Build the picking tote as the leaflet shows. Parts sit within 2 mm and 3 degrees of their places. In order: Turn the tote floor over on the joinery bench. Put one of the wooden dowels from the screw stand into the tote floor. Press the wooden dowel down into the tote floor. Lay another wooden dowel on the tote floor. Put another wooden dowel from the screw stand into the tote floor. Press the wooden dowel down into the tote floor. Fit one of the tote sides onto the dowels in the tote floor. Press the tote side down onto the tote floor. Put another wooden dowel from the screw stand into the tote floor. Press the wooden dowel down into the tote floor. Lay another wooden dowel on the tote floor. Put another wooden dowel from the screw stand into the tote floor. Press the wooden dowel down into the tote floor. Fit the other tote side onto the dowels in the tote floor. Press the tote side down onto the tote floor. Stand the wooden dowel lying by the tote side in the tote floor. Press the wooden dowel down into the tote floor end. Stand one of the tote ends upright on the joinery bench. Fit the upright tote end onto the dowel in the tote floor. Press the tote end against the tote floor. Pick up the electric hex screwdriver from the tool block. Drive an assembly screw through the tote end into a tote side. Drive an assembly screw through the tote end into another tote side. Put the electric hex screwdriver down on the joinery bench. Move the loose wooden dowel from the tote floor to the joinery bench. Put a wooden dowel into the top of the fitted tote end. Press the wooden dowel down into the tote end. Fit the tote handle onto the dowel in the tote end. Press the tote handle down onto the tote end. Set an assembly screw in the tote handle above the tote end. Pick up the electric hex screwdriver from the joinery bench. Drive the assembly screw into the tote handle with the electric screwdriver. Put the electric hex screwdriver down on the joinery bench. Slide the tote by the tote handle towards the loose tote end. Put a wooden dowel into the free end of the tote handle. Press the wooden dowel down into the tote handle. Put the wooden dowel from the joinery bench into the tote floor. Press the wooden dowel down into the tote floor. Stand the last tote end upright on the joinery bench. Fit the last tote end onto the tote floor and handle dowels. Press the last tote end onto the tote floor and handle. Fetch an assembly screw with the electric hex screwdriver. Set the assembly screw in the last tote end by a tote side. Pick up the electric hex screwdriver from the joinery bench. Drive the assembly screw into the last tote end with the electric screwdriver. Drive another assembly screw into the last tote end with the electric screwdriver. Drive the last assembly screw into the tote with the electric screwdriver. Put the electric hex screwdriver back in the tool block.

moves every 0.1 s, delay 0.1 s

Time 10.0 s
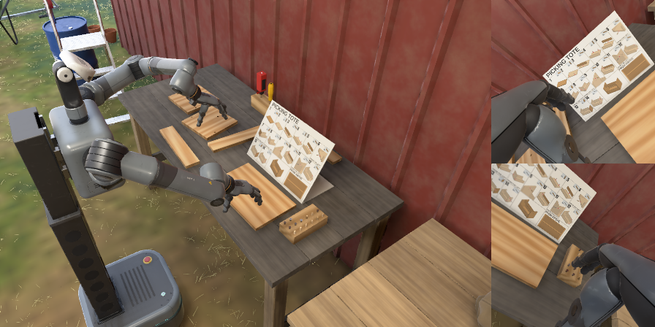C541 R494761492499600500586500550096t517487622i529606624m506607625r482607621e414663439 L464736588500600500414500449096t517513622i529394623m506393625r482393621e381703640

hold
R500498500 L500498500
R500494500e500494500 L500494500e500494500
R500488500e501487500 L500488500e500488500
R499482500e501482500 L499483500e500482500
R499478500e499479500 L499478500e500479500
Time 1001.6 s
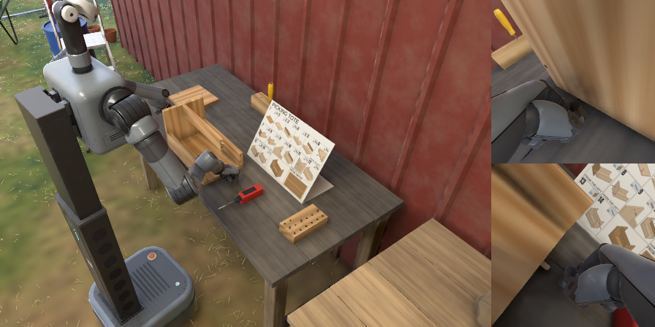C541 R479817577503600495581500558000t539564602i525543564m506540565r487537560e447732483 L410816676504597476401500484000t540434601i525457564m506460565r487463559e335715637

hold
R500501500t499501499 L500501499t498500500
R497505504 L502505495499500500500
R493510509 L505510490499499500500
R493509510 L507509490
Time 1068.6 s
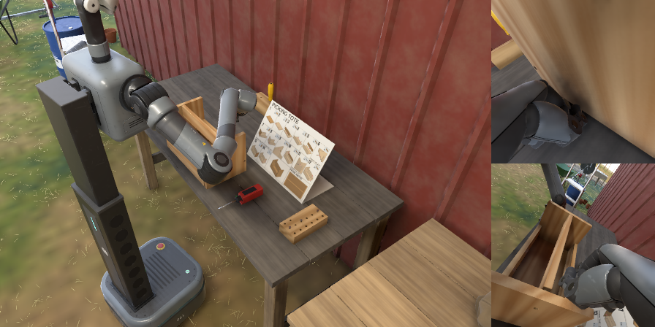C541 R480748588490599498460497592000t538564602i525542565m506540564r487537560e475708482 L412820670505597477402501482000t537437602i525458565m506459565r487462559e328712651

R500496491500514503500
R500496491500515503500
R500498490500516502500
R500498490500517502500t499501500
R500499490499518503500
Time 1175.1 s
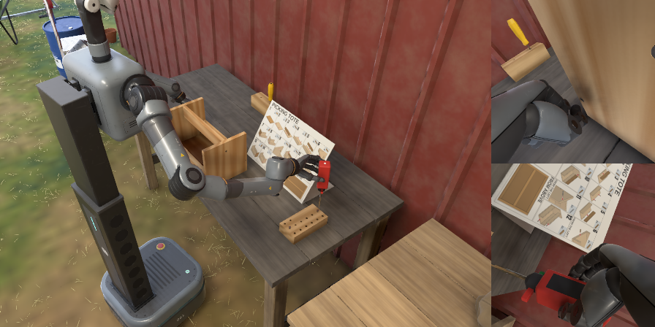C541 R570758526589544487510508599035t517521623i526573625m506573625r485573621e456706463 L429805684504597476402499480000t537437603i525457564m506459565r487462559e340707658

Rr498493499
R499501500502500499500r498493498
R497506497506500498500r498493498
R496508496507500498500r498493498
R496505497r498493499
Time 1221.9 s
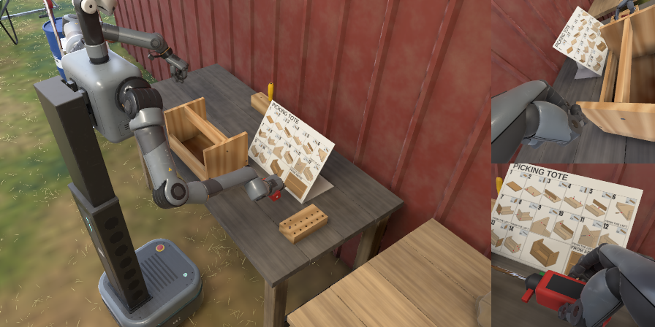C541 R521797544489588546582482554035t517521623i526572625m506573625r485574621e440723467 L420744680500600499403500523000t538437603i525457564m506459565r487462559e315666661

R499497496r498493499 B472502440
Rr498493499 B475501447
R500499503r498493498 B482501463
Rr498493498 B491500482
R502499504r498493498 L500502504
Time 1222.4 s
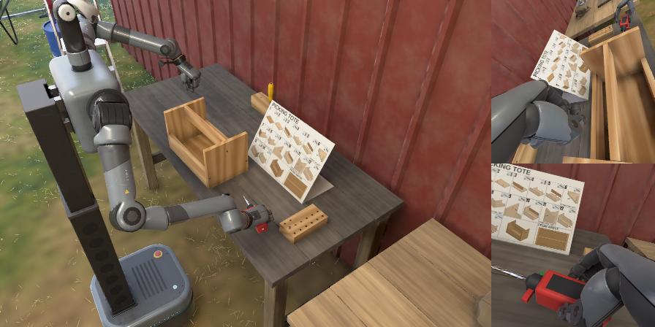C541 R508797506499588548591481537035t517521623i526572625m506573625r485573621e413723446 L435742658500600500409500541000t538437603i525457564m506459565r487462559e331666661

R502499504r498493499
R501500502r498494499
Rr498493499
Rr498493499 L498498499
Rr498493499
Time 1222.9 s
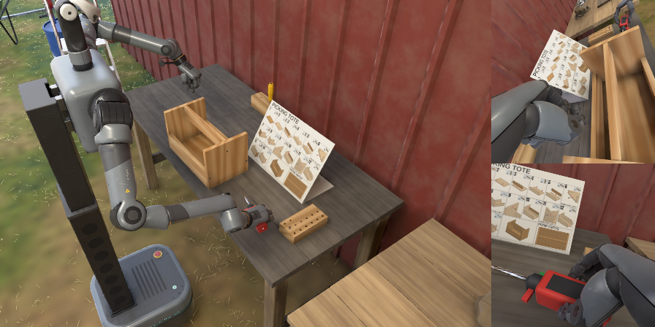C541 R509797508499588548591481538035t517521623i526572625m506573625r485573621e412723445 L435743659500600500409500541000t538437603i525457564m506459565r487462559e331666661

Rr498493498
R500499500r498493498
Rr498493498
Rr498493499
R502491500497498497500r498493499 L495499502499496500500
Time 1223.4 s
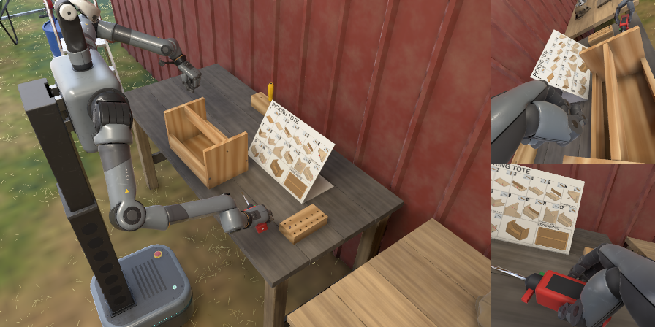C541 R509797507499588548591481538035t517521623i526572625m506573625r485573621e412723445 L435743659500600500409500541000t538437603i525457564m506459565r487462559e331666661

R506480500492495492500r498493499 L488499507496491500500
R509473500489493489500r498493499 L484500510495488500500
R509471500489492489500r498493498 L484500510495488501500
R509471501489492488500r498493498 L483500510495487501500
R510472500488493488500r498493498 L482500512495485501500
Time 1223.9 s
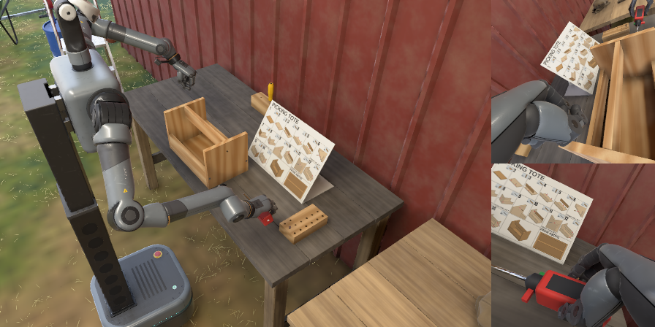C541 R513785507509594533582474551035t517521623i526572625m506573625r485573621e412721443 L428743663500600492403501524000t538437603i525457564m506459565r487462559e326662659

R509472500488493489500r498493499 L480501513494484501500
R509472500489492489500r498494499 L479501513493483501500
R509474500489492488500t507551475r498494499 L480504512494484500500
R509476500488493488500r498493499 L483508510495487500500
R509479500488493489500r498493499 L486514508496490501500
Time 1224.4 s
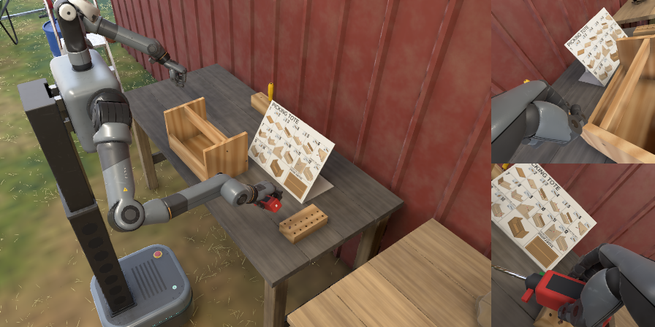C541 R519771506527595514567470568035t517521623i526572625m506573625r485573621e413718440 L418744669503598481400502494000t538437603i525457564m506459565r487462559e319654656

R510481500489492488500m500482493r498493499 L489519507497492501500
R509484500489492488500r498493498 L493526505497494500500
R509485500488493489500r498493498 L495531503498495500500
R509487500488493489500r498493498 L496537502
R509489500489492488500r498494499 L498541501
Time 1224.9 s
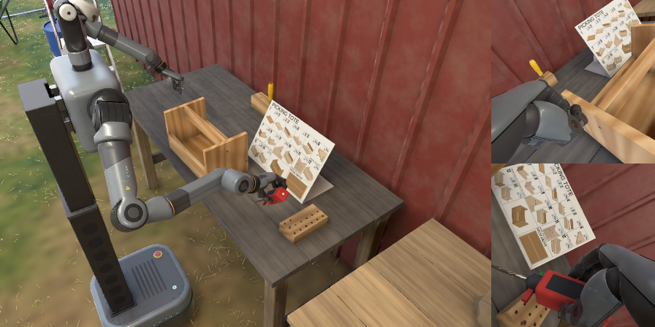C541 R525762505547588499550475583035t517521623i526572625m506572625r485573621e416715439 L414757672505597476402500481000t538437603i525457564m506459565r487462559e319657656

R509492500489492488500r498494499 L499545500
R509494499488493489500r498494499 L500544500
R509496499488493489500r498493499 L499533500
R509498499489492488500r498493499 L499514500
R509499499489492488500r498493499 L499502501
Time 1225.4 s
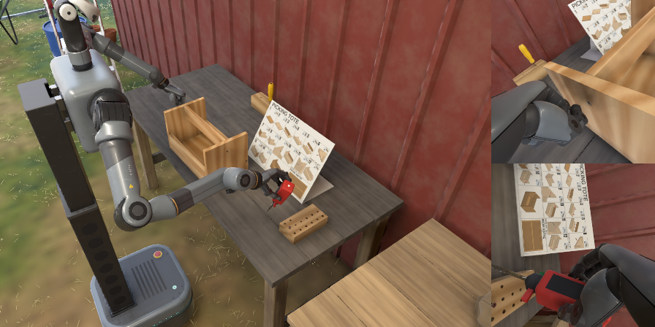C541 R531759505566574489533485593035t517521623i526572625m506573625r485573621e419714438 L414778672505597476402500481000t538437603i525457564m506459565r487462559e323673659

R509500498488493489500r498493498 L499499500
R509500498488493489500r498493498
R509501499489492488500r498493498
R509501499489492488500r498494499
R509501499488493489500r498494499
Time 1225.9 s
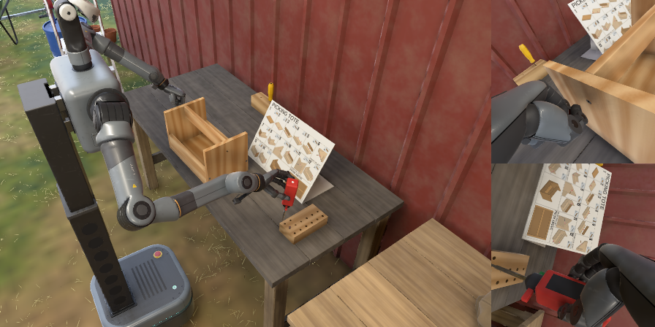C541 R537759504583555486517500599035t517521623i526572625m506572625r485573621e421715440 L414778672505597476402500481000t538437603i525457564m506459565r487462559e323674659

R506500498491495492500r498494499
R502499499r498493499
Rm500482493r498493499
R499499501500500500500r498493498
Rr498493498
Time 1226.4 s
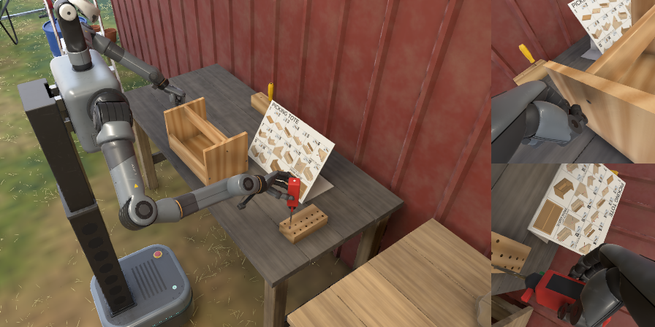C541 R540759503588545486511509599035t517521623i526572625m506572625r485573621e422715441 L414778672505597476402500481000t538437603i525457564m506459565r487462559e323673659

R500499500r498493498
Rr498494499
Rr498494499 L499500500
Rr498494499
Rr498493498
Rr498493498
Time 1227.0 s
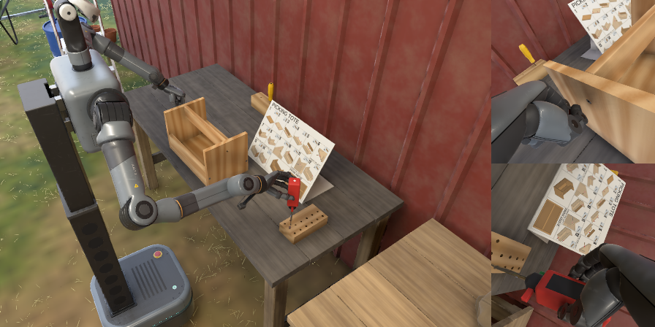C541 R540759504588545486511509599035t517521623i526572625m506572625r485573621e423715441 L413778672505597476402500481000t538437603i525457564m506459565r487462559e323673659

R499499500r498493499
R498500500501500499500r498494499
R495502498505500497500r498494499
R492504496508500496500r498493498
R494503497505500497500r498493498
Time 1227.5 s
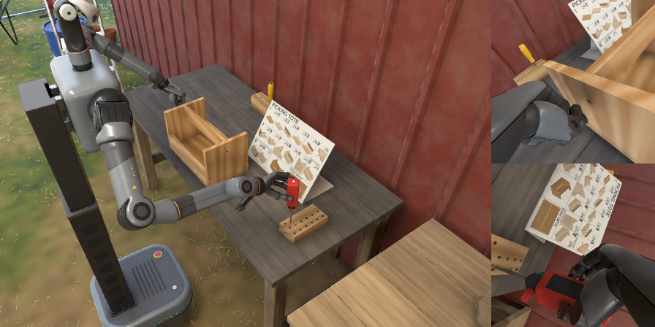C541 R539760503589544488511504599035t517521623i526572625m506572625r485573621e420717442 L413778672505597476402500481000t538437603i525457564m506459565r487462559e323673659

Rr498493499
Rr498494499
R500499500r498494499
Rr498493498
Rr498493498
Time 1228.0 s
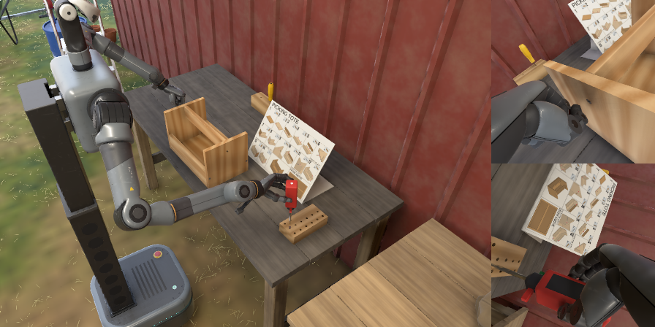C541 R538760503590543489511501599035t517521623i526572625m506572625r485573621e417720443 L413778672505597476402500481000t538437603i525457564m506459565r487462559e323673659

Rr498493498
R499498500r498494499
Rr498494499
Rr498494499
Rr498493499
Rr498493499
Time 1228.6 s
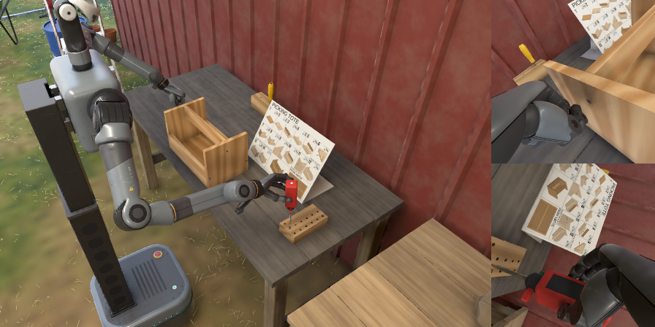C541 R538760503590543489511501599035t517521623i526572625m506572625r485573621e417719443 L413778672505597476402500481000t538437603i525457564m506459565r487462559e323673659

R499501500t506551475r498493498
R500504501501500500500r498493498
R501506501r498493498
R501507500500500501500r498494499
R501505500r498494499
Rr498494499
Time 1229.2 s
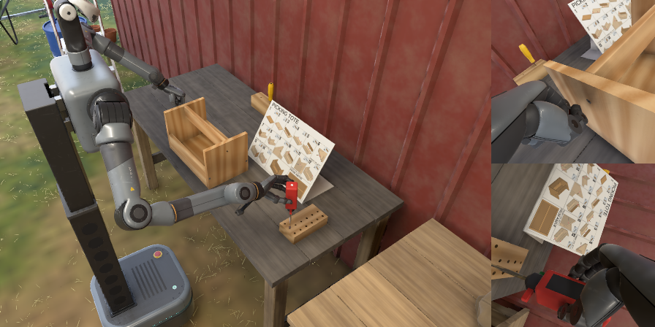C541 R538763503590543490511500599035t517521623i526572625m506572625r485573621e417720444 L413778672505597476402500481000t538437603i525457564m506459565r487462559e323673659

Rr498493498
Rr498493498
Rr498493499
R499499500r498494499
Rr498494499
R499500500r498493498
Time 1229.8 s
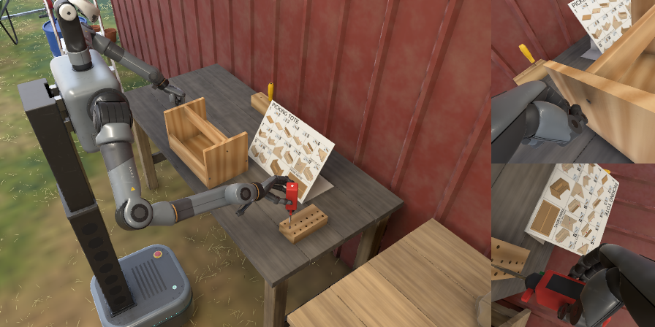C541 R538764503589544490511500599035t517521623i526572625m506572625r485573621e418720444 L413778672505597476402500481000t538437603i525457564m506459565r487462559e323673659

R498501500r498493498
R498501500r498493499
R499502500r498494499
R499502500m500481493r498494499
R499502500r498493498
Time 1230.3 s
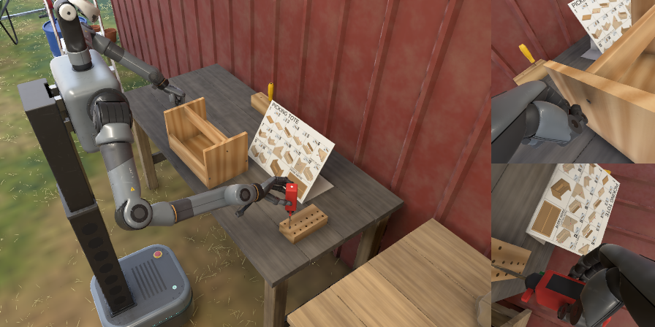C541 R538765503589544490511500599035t517521623i526572625m506572625r485573621e417721444 L413778672505597476402500481000t538437603i525457564m506459565r487462559e323673659

Rr498493498
R500501500r498493498
Rr498494499
Rr498494499
Rr498494499
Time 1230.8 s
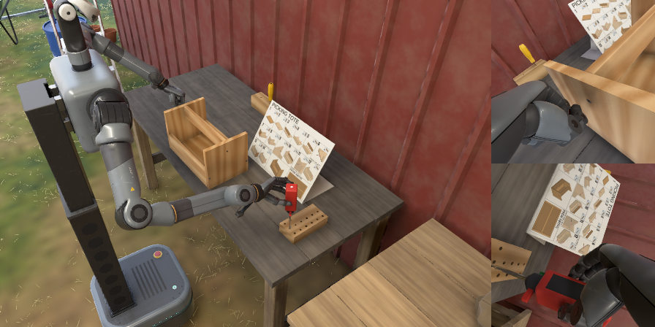C541 R538765503590543490511500599035t517521623i526572625m506572625r485573621e417721445 L413778672505597476402500481000t538437603i525457564m506459565r487462559e323673659

Rr498493498
R500498499r498493498
R500495499r498493499
R501494500r498494499
Rr498494499
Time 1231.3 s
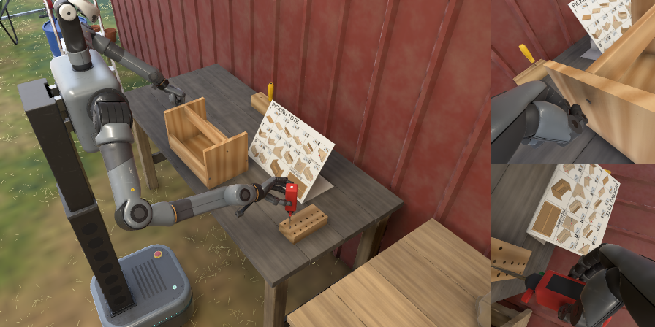C541 R538764503589544490511501599035t517521623i526572625m506572625r485573621e417721444 L413778672505597476402500481000t538437603i525457564m506459565r487462559e323674659

R501497500r498493498
R500498500r498493498
Rr498493499
Rr498494499
Rr498494499
